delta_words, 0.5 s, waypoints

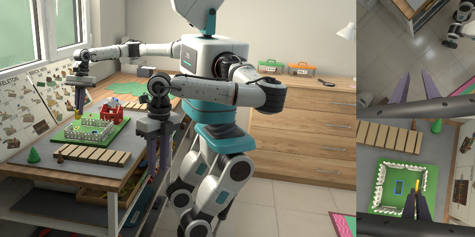R -433 518 1457, -4 97 -26, -99 0 16, 5. L -38 482 881, 0 100 0, 71 -1 70, 34. Base. Camera 641, 2 34 94, 100 -5 0

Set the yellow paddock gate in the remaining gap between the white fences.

R left 27 down 12 away 40 ccw 1 close 5 L right 0 B500500500
